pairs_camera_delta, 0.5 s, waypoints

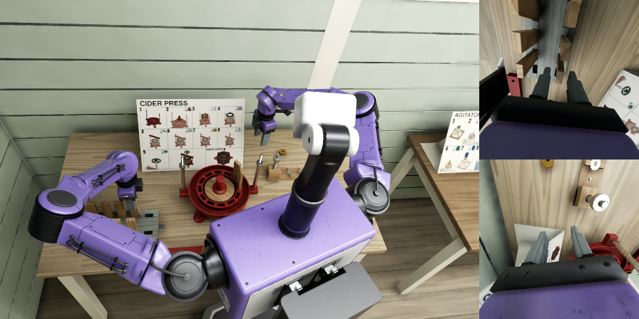R 86 -88 1413, -9 62 78, 43 73 -53, 45. L -369 144 1206, -9 63 77, -11 -78 62, 34. Base. Camera 1198, 9 -62 -78

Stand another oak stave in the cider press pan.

R: position x=+0 y=+0 z=+0 | L: position x=-2 y=+10 z=+12 rotation rx=+0.2 ry=-0.5 rz=+0.1 | base forward=+0 left=+0 turn_left=+0.0
